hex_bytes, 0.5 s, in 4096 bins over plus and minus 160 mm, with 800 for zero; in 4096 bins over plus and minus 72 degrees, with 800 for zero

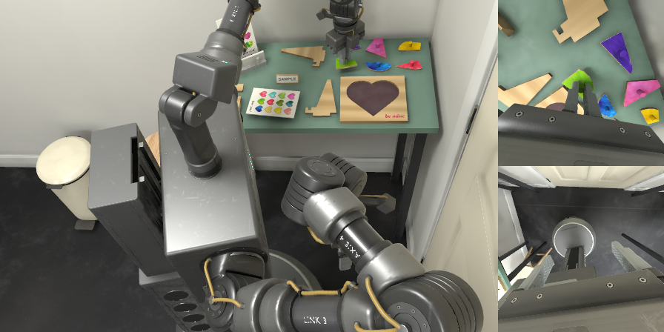R 41 894 428, 0 100 0, 15 0 -99, 110. L 134 1102 1125, 0 100 0, 83 0 56, 11. Base. Camera 1152, -12 82 56, 99 15 0

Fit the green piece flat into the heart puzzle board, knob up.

8008008008008008000005BE6E07997FA8022D6FFF800800800
